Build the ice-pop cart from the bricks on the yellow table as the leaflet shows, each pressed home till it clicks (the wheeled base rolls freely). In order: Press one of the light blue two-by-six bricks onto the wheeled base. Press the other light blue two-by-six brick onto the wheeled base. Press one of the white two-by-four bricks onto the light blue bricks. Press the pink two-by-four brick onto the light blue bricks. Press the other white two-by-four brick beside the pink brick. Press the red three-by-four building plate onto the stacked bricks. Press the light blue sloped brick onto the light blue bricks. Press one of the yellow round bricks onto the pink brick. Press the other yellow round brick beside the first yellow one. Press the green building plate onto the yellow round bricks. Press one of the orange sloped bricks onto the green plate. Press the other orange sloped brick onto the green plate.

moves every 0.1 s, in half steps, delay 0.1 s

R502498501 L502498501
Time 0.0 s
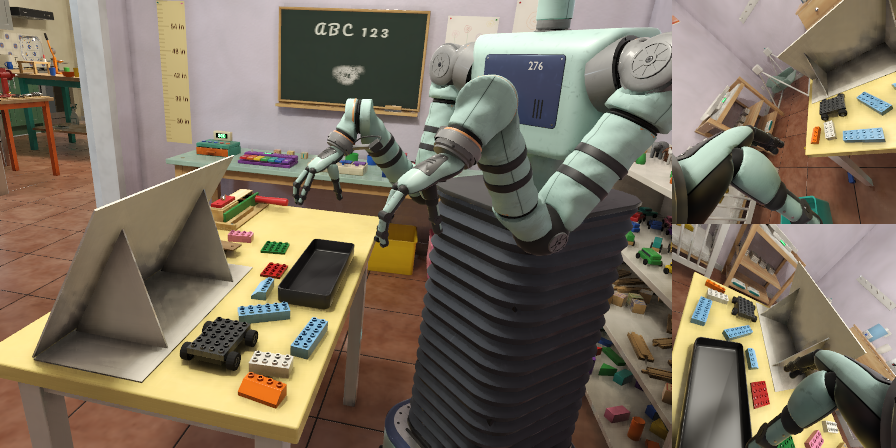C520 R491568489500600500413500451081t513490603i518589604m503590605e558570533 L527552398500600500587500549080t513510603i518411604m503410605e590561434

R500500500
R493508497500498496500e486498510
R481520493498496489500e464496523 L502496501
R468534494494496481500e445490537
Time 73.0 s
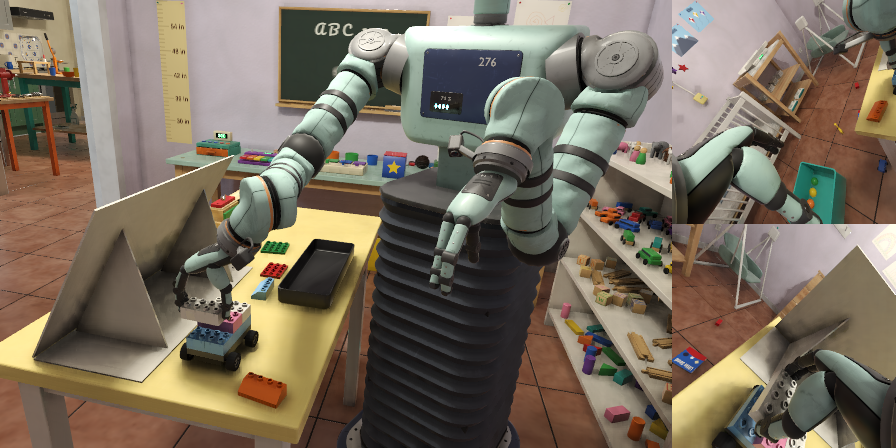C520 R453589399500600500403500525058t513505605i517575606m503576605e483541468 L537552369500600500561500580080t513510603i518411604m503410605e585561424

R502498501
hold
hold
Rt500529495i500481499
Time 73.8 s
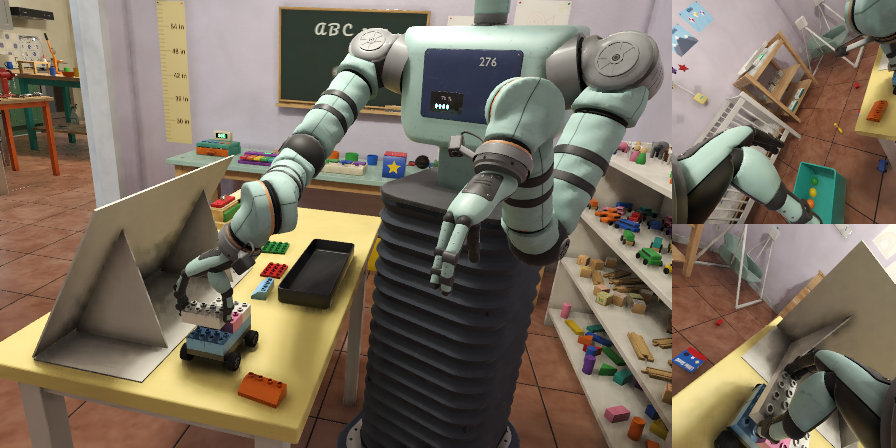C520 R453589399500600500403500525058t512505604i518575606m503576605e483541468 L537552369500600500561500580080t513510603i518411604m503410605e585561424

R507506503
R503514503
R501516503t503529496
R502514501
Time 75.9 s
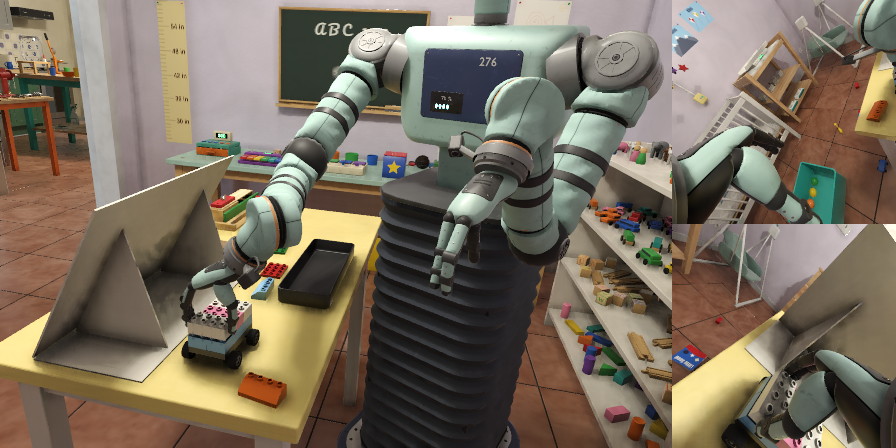C520 R454595400500600500403500526058t512505605i518575606m503576605e484543469 L537552369500600500561500580080t513510603i518411604m503410605e585561424

R499500502
R501502503
R501504503t503530495
hold
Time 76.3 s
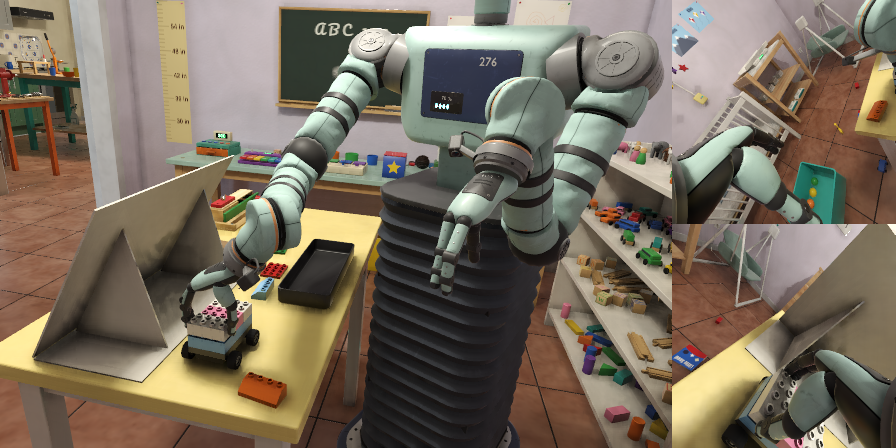C520 R454596400500600500403500526058t512505605i518575606m503576605e484543469 L537552369500600500561500580080t513510603i518411604m503410605e585561424

hold
hold
R501508503t504537492i499476497m501486498
R501514503t504538491i499475497
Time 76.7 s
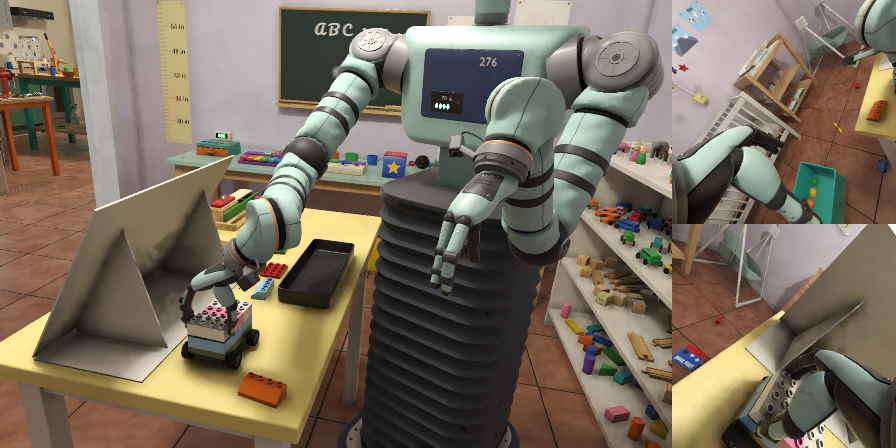C520 R454596400500600500403500526058t513505605i518575606m504576605e484543468 L537552369500600500561500580080t513510603i518411604m503410605e585561424

R501518503t504539491
R503522503m500486498
R501522503
R500524504
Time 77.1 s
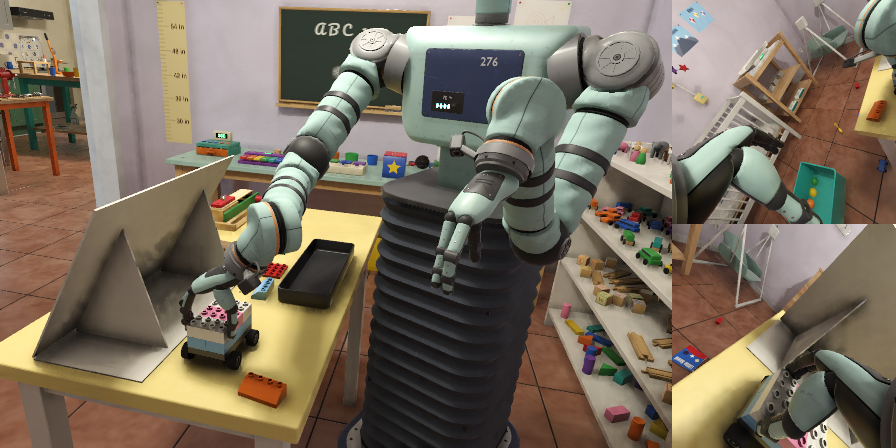C520 R454597400499600500403499525057t513506605i518575606m504576605e485542468 L537552370500600500561500580080t513510603i518411604m503410605e585561424

hold
hold
hold
R502510505t502530495i500481499m500490499
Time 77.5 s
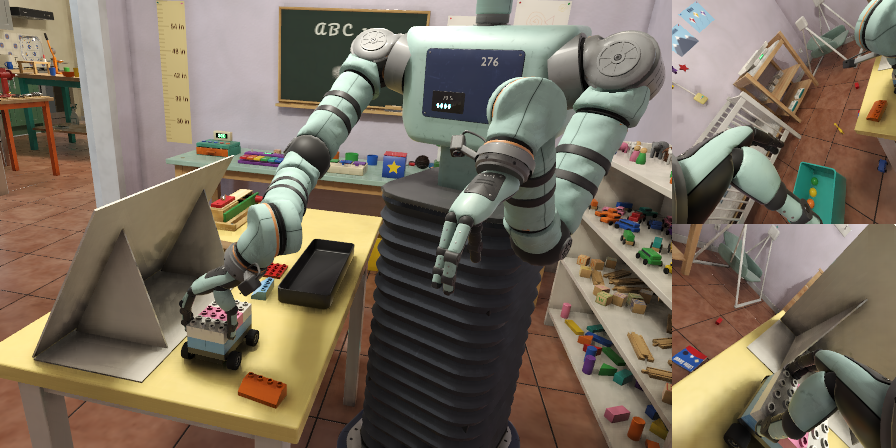C520 R454597400499600500403499525057t513505605i518575605m504575605e485542467 L537552370500600500561500580080t513510603i518411604m503410605e585561424

R502500505t500510500i500494500m500496500
R501500503t500499500i500501500m500501500
Rt500499500
Rt500499500i500502500m500502500
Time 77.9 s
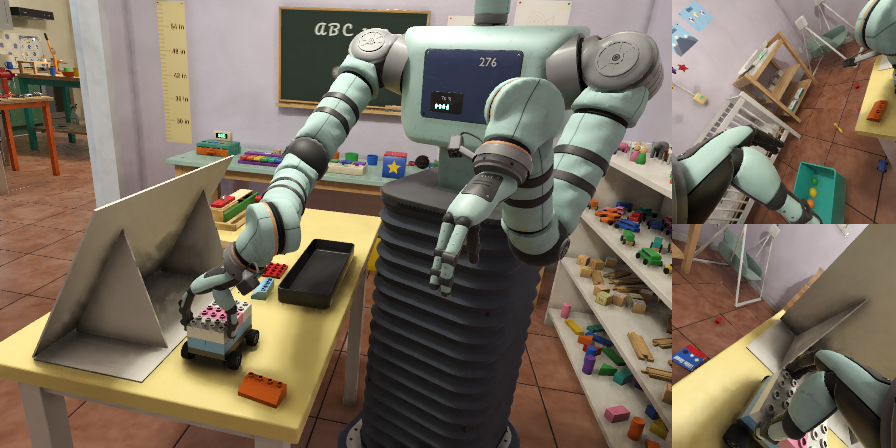C520 R454597400500600500403500526061t513503604i518577605m504577605e485543468 L537552369500600500561500580080t513510603i518411604m503410605e585561424

R503492503t500499500i500502500m500502500
R502470505t500494499i500506500m500506500
R503450514500496500500t500490499i500508500m500509500e487506518
R506448547500482500500t500492500i500506500m500507501
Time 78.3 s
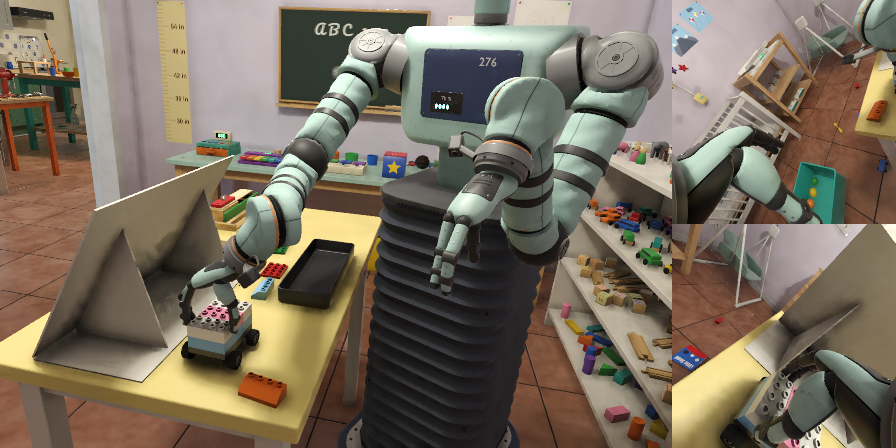C520 R454592401500600500403500524072t512498604i518583606m504582605e483544471 L537552369500600500561500580080t513510603i518411604m503410605e585561424

R509456583500468500500t500496501m500502501
R510474602500458500500i500499500
R513492608500448500500t500502500i500498500m500498500e447520638
R513504606502442501500e434492644
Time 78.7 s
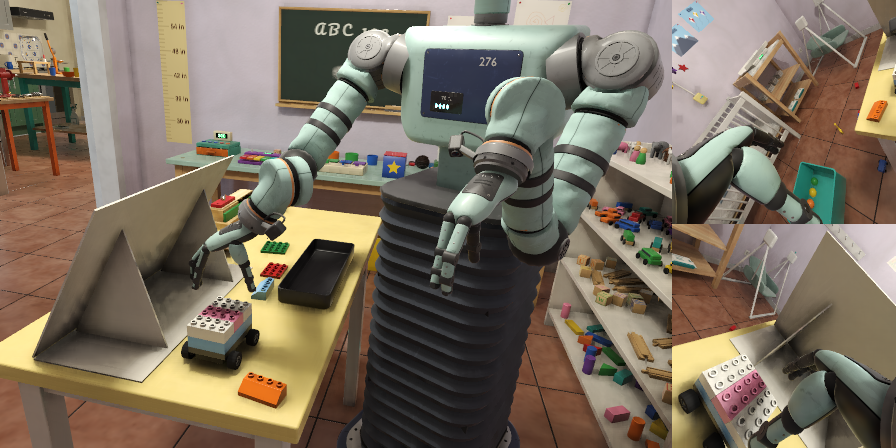C520 R456586421499600498400499493078t512494605i518584606m504585606e475553498 L537552370500600500561500580080t513510603i518411604m503410605e585561424

R513508601502438501500e433466642
R512510597503436499500e438444639
R515510596501436498500e447426634
R514510597501434498500
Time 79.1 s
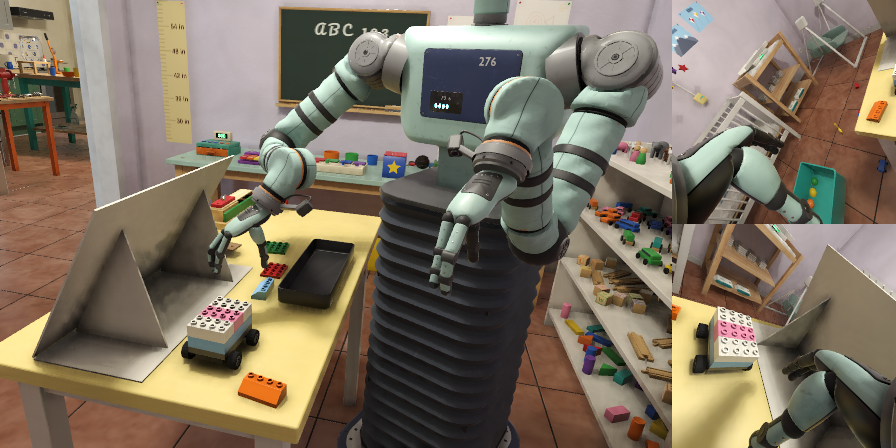C520 R459588443499600498415498448076t512495604i518583605m504584605e461542529 L536552370500600500561500580080t513510603i518411604m503410605e585561424

R514508597501434498500
R514508597501436498500
R514512599501438498500
R514516599501442498500
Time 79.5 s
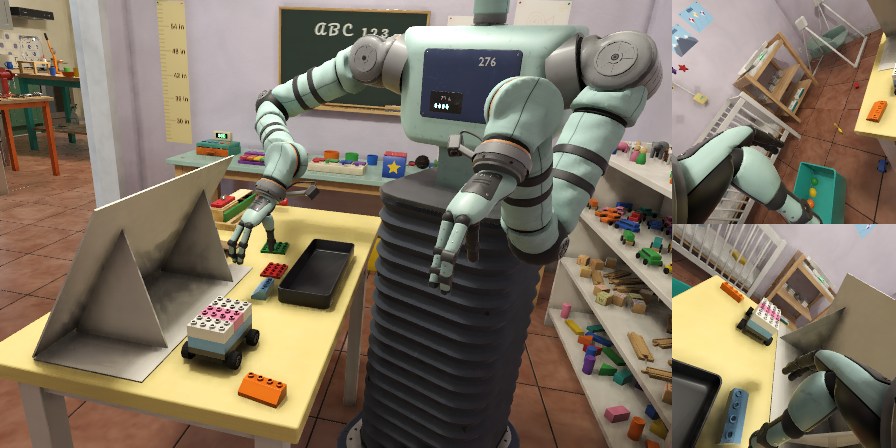C520 R461591464500600498449498414076t512495604i518583605m504584605e457519552 L536552370500600500561500580080t513510603i518411604m503410605e585561424

R514520597499448497500
R513528584499460497500
R510534568501472498500
R508534546500482500500
